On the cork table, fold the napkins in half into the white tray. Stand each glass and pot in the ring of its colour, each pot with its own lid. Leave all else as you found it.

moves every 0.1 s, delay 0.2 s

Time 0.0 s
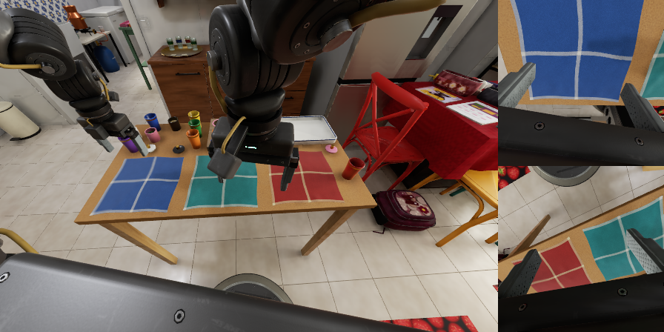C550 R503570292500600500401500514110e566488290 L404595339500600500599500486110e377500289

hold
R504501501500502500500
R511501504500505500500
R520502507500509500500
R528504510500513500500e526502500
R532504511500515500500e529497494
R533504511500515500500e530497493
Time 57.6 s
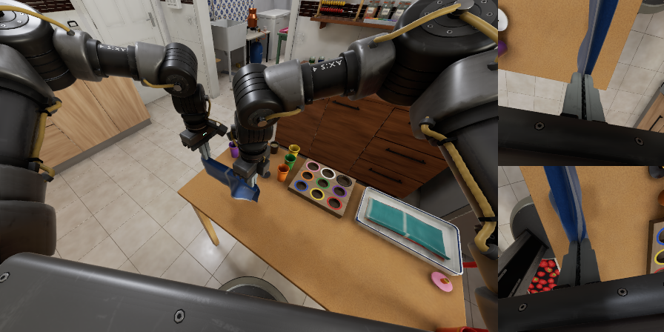C550 R503610320500600500557500582002e560519310 L463610348500600500443500418002e409522325

hold
hold
hold
hold
hold
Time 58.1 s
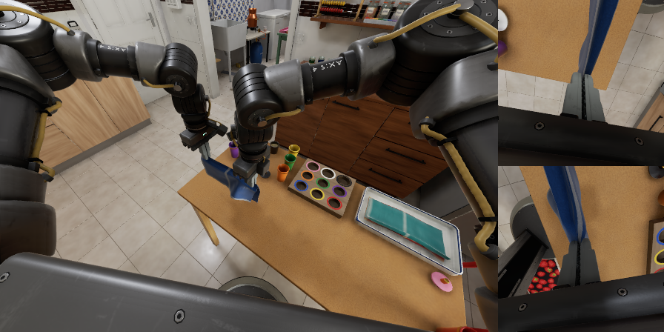C550 R503610320500600500557500582002e560519310 L463610348500600500443500418002e409522325

hold
hold
hold
hold
hold
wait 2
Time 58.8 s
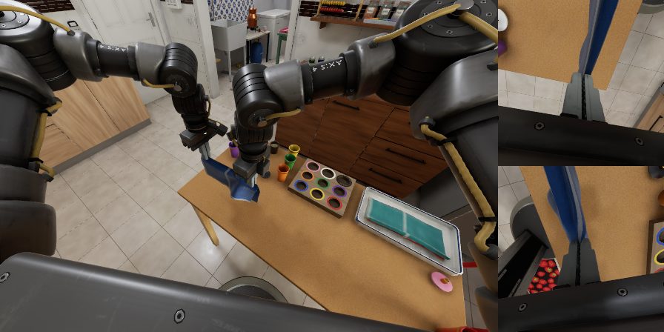C550 R503610320500600500557500582002e560519310 L463610348500600500443500418002e409522325

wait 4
B500500494
B500500484
B500500471
R503500500 B500500460
L502500500 B500500449
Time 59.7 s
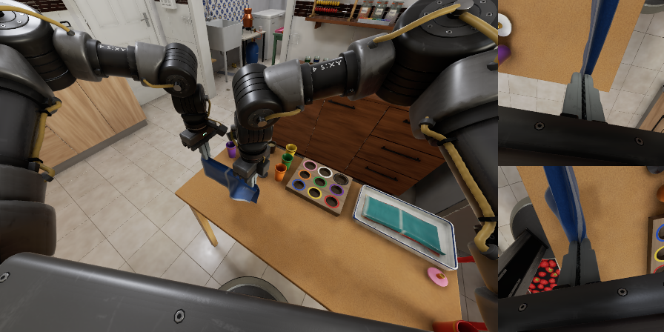C550 R503610320500600500557499582002e561519310 L463610348501600500443500418002e410522325

R503500499500501500500 L502500500 B500500441
B500500435
L501499500 B500500429
B500500425
B500500424
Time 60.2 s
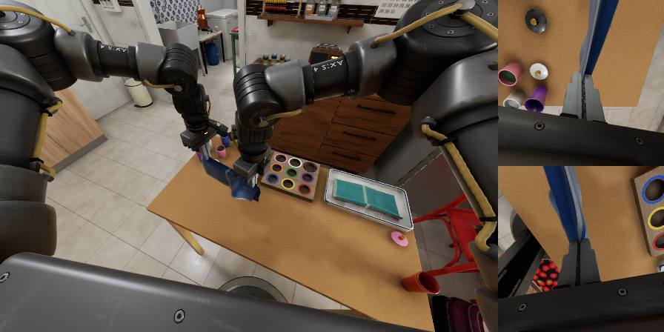C550 R504610320500600500558499582002e561519310 L463610348501600500443500418002e410522325

B500500423
L500500500 B500500426
L499500500501501500500 B500500429
B500500435
B500500443
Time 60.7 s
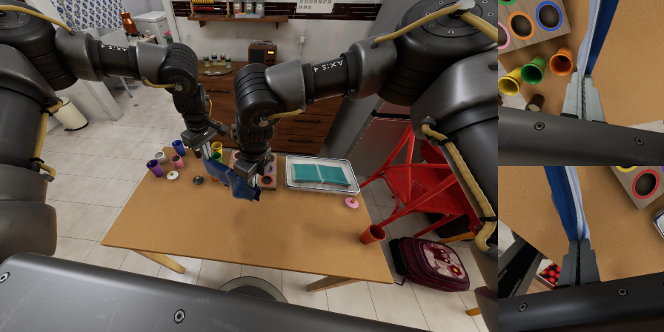C550 R504610320500600500558500582002e560519309 L463610348500600500442500418002e410522325

B500500452
B500500462
L498500499 B500500473
R499500500 B500500485
R498500500 L497500500500499500500
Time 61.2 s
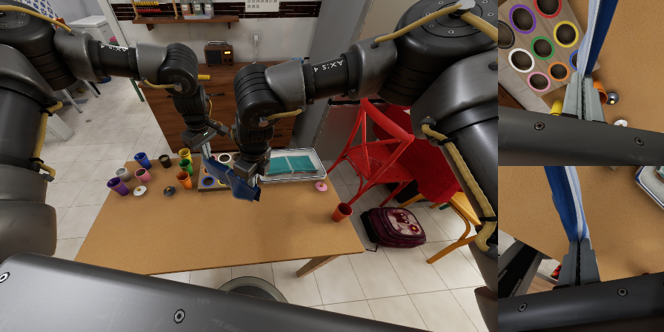C550 R503610320500600500558500582002e560519310 L463610348500600500442501419002e409522325

hold
hold
hold
hold
hold
